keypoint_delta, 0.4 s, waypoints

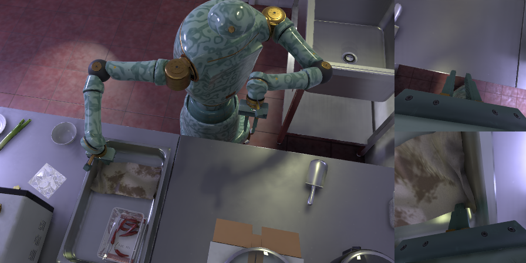R -440 1390 578, -1 100 1, -98 -1 20, 0. L 172 1249 657, -10 89 -44, -98 -1 19, 22. Camera 1409, -3 89 46, 100 3 0

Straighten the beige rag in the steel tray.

R499496500504500500495500502 L501500499499501501499502501
